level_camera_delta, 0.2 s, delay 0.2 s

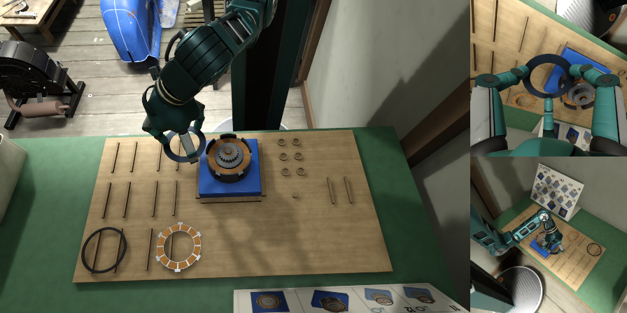R -120 488 297, -1 100 0, 100 1 -7, 77, tips 0 -45 152, 41 24 153, -41 24 152. Base. Camera 1450, -1 89 46, 100 1 0

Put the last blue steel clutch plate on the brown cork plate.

R585493486501489499485t500516496i478487494m522487494 B500500500
